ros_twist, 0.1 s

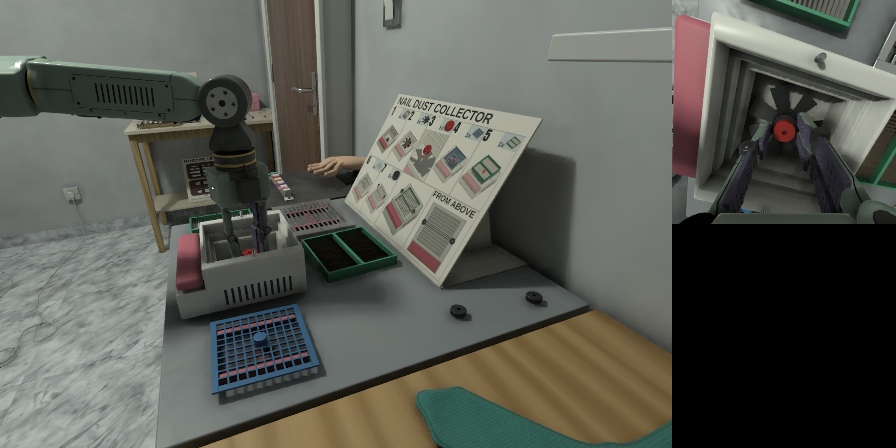R 569 225 58, 0 0 -100, 99 12 0, 33. Base. Camera 430 -333 362, 44 79 -43, 86 -50 -3

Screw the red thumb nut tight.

twist: {linear: {x: 0.000, y: 0.000, z: 0.000}, angular: {x: 0.00, y: 0.00, z: 0.08}}
gripper: {position: 0.012}
cmd_vel: {linear: {x: 0.000, y: 0.000}, angular: {z: 0.00}}
